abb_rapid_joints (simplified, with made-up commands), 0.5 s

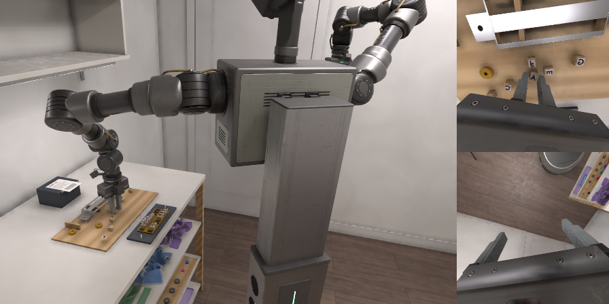R joints -18 135 23 113 -70 38 136, 419 -447 491, 0 0 -100, 0 100 0, 110. L joints 66 70 -110 98 -49 -13 -25, 356 513 37, 0 0 -100, 64 -76 0, 19. Torso joints 867. Base. Camera -763 423 742, 87 -29 -39, -29 -95 4
T_ROB_R: MoveAbsJ [-17.8,134.7,23.2,112.9,-69.8,37.7,136.2], v10, fine, tool0;
T_ROB_R: g_MoveTo 110.0;
T_ROB_L: MoveAbsJ [65.6,70.0,-109.7,97.9,-48.6,-13.4,-25.5], v10, fine, tool0;
T_ROB_L: g_MoveTo 19.2;
Set_torso [866.9];
Set_base [0.0,0.0,0.0];

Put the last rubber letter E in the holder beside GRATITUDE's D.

T_ROB_L: MoveAbsJ [64.6,69.4,-109.8,96.9,-47.5,-13.3,-25.9], v20, fine, tool0;
